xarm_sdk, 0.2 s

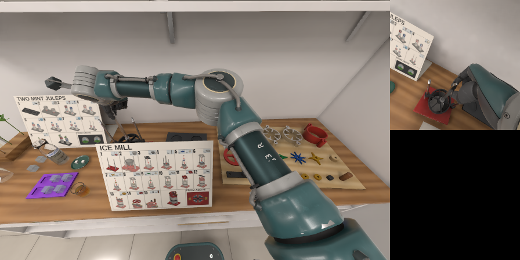R 569 308 288, 1 24 -97, 100 2 2, 0, tips 16 36 124, 17 57 126, 7 45 63, -10 43 55, -22 42 51. Base. Head -3 46. Camera 135 -4 632, 69 -4 -72, -5 -100 0
arm.set_servo_cartesian([568.8, 308.5, 288.0, 178.8, -13.6, 91.7])
arm.set_gripper_position(0)
arm.move_thumb(15.9, 36.2, 124.3)
arm.move_index(16.8, 56.6, 125.8)
arm.move_middle(6.8, 44.8, 63.1)
arm.move_ring(-10.1, 43.4, 55.5)
arm.move_little(-22.0, 41.5, 50.9)
base.move(0.0, 0.0, 0.0)
head.move(-2.9, 45.9)

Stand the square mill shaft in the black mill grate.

arm.set_servo_cartesian([568.9, 308.7, 287.6, 178.8, -13.9, 91.6])
arm.move_thumb(16.9, 45.2, 121.4)
arm.move_index(18.0, 47.1, 122.7)
arm.move_middle(6.8, 44.8, 62.9)
arm.move_ring(-10.2, 43.7, 55.2)
arm.move_little(-21.5, 41.5, 50.9)
